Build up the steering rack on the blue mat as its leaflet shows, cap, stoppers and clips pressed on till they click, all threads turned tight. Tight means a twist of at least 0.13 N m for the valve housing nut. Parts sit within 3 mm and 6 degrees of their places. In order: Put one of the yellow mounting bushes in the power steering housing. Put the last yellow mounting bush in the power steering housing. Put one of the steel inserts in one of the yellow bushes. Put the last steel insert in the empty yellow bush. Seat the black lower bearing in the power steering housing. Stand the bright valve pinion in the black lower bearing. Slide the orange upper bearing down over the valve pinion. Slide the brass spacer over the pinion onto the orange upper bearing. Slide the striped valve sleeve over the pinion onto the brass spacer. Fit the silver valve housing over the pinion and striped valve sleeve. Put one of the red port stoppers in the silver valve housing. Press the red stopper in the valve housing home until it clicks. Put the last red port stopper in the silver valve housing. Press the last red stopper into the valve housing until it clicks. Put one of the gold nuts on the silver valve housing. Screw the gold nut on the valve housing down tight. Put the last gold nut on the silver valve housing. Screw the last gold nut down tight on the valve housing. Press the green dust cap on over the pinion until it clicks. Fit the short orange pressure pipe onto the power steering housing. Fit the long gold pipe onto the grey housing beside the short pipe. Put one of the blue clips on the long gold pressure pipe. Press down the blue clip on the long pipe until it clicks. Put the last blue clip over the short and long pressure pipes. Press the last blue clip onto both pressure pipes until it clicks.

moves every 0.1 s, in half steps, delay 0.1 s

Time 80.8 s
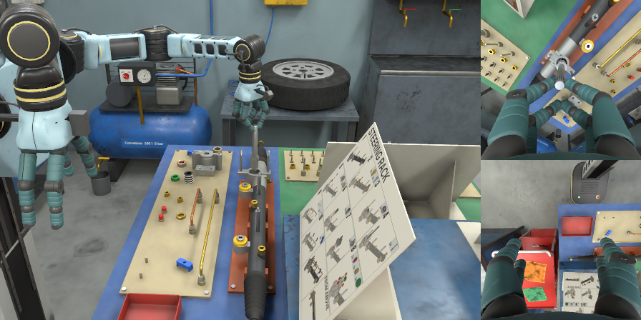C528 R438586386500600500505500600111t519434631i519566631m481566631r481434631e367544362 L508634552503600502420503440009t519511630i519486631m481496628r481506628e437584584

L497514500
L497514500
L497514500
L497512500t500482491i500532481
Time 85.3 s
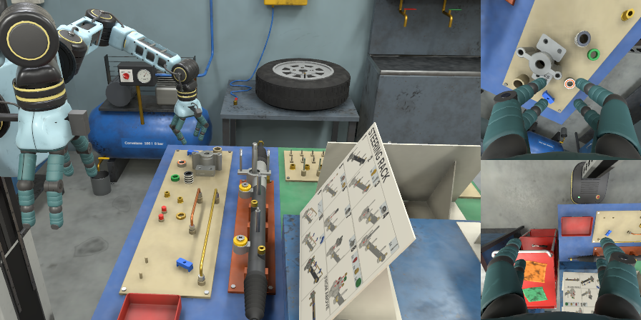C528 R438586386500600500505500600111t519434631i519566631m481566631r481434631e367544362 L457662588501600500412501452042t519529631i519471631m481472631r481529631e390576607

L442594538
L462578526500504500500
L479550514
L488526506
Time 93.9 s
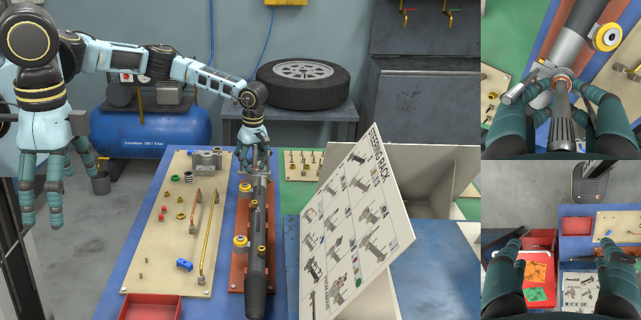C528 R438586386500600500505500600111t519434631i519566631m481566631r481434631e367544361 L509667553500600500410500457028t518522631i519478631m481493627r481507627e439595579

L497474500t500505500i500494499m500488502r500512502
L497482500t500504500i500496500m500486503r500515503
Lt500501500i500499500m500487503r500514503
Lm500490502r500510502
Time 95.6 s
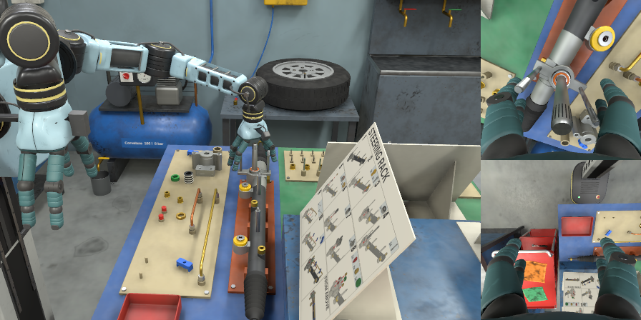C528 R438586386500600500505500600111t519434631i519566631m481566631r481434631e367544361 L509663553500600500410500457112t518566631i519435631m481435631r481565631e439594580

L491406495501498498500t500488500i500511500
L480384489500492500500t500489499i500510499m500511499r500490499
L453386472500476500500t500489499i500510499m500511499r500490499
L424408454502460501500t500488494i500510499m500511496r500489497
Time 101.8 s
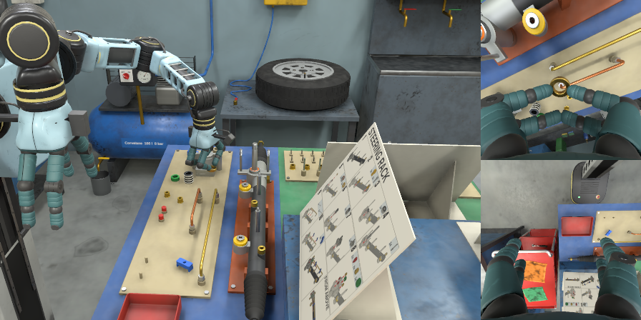C528 R438586386500600500505500600111t519434631i519566631m481566631r481434631e367544361 L476659531500600500453500412016t519515609i519483610m481494604r481507604e429593590

L603434573500560500500
L605440574500560500500
L606450575501560498500
L603462573501558498500
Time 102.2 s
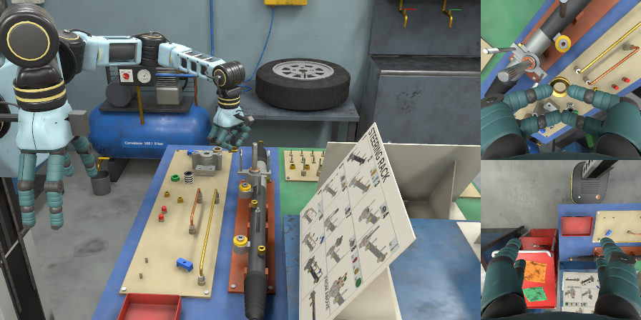C528 R438586386500600500505500600111t519434631i519566631m481566631r481434631e367544362 L495647543499600499425499434016t519515609i519483610m481494604r481507604e432589589

L585486560501548498500
L563506543501536498500
L536512526503522497500
L516510513
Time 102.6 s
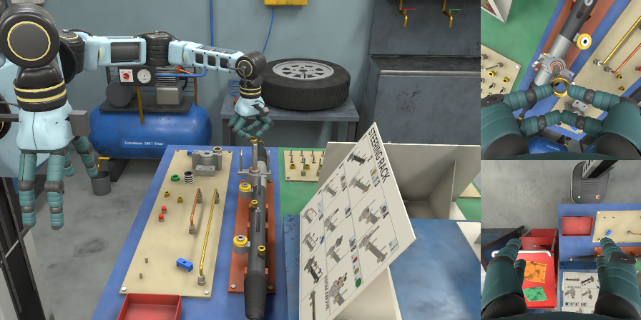C528 R439586386500600500505500600111t519434631i519566631m481566631r481434631e367544362 L507645552499600499412498453016t519515609i519482610m481494604r481507604e437587584

Li500514490
hold
hold
hold
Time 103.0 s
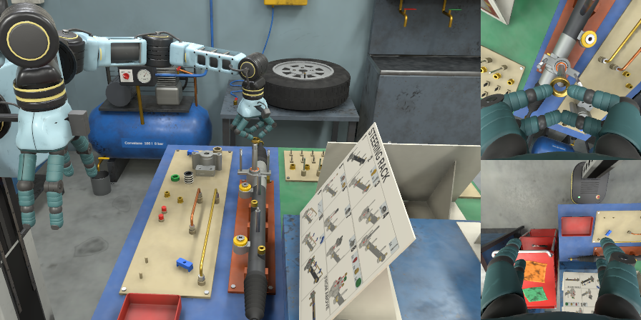C528 R438586386500600500505500600111t519434631i519566631m481566631r481434631e367544362 L509646553500600500410500457016t519515609i519483610m481494604r481507604e438588583

hold
L496500499
L495502496
L494504498
L494508498
L496512499
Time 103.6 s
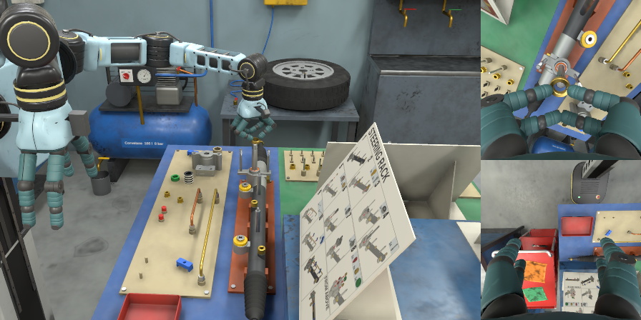C528 R438586386500600500505500600111t519434631i519566631m481566631r481434631e367544362 L509647553500600500410500457016t519515609i519483610m481494604r481507604e438588583

L497514500
L497514500
hold
hold
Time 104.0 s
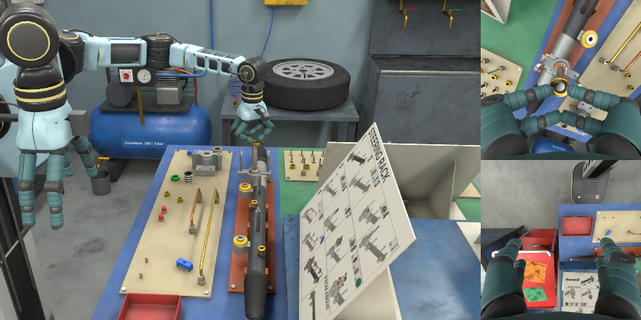C528 R438586386500600500505500600111t519434631i519566631m481566631r481434631e367544362 L509649553500600500410500457016t519515609i519483610m481494604r481507604e438589583

hold
hold
L497522500
L497544500t500493496
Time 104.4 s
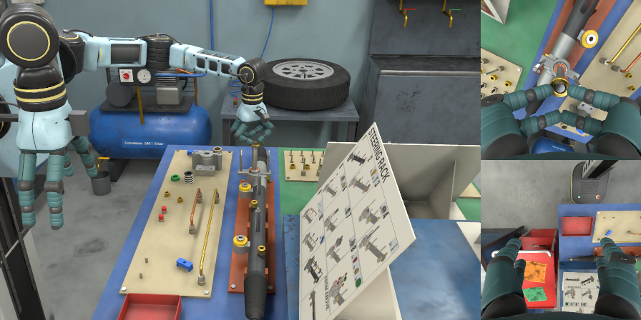C528 R438586386500600500505500600111t519434631i519566631m481566631r481434631e367544362 L509649553500600500410500457016t519515609i519483610m481494604r481507604e438589583

L497560500
L499562502
L497558500
L497550500498500499500
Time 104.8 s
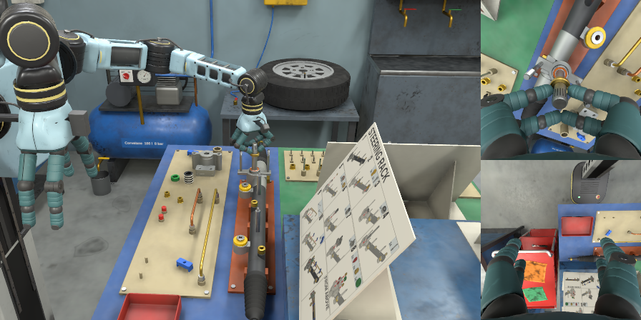C528 R439586386500600500505500600111t519434631i519566631m481566631r481434631e367544362 L509658553500600500410500457016t519515609i519483610m481494604r481507604e438592582

L497540500
L497530500
L497524500
L497520500
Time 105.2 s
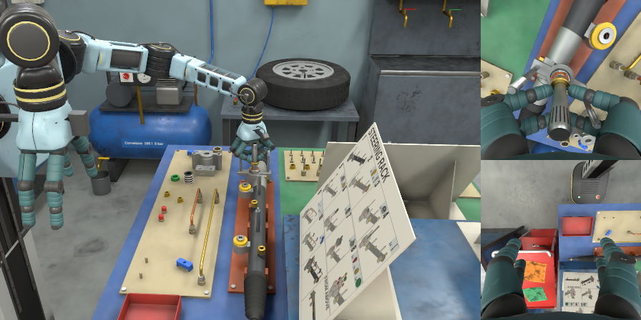C528 R438586386500600500505500600111t519434631i519566631m481566631r481434631e367544362 L509665553500600500410500457016t519515609i519483610m481494604r481507604e438594580

hold
hold
hold
hold
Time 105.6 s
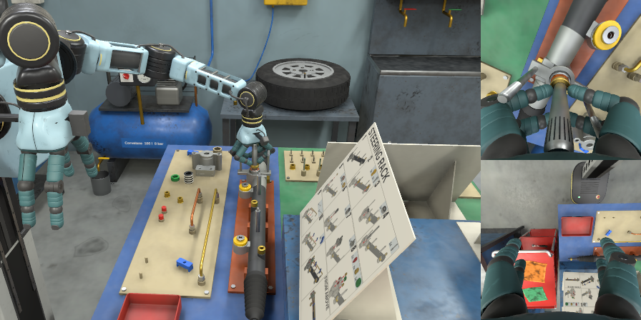C528 R438586386500600500505500600111t519434631i519566631m481566631r481434631e367544362 L509667553500600500410500457016t519515609i519483610m481494604r481507604e439595580

hold
L500498500t500496498i500508495m500501499r500499499
L500496500t500499500i500499500m500501500r500500501
L500492500t500502500i500498500m500498500r500502500
L498490499t500505500i500495500m500496500r500504500
L497490500t500507500i500495500m500489502r500509501
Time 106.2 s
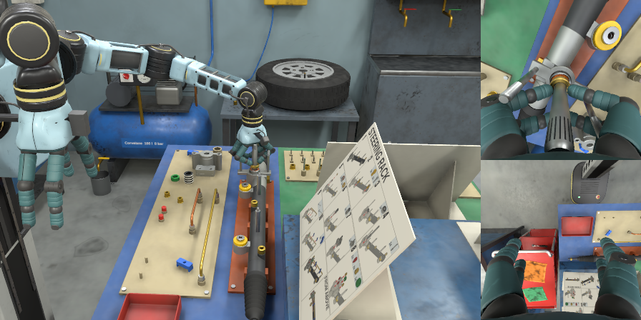C528 R438586386500600500505500600111t519434631i519566631m481566631r481434631e367544362 L509667553500600500410500457017t519515610i519482610m481494605r481508605e439595580

Lt500504500i500498500m500489503r500510503
Lm500490503r500509503
Lm500494503r500506503
hold
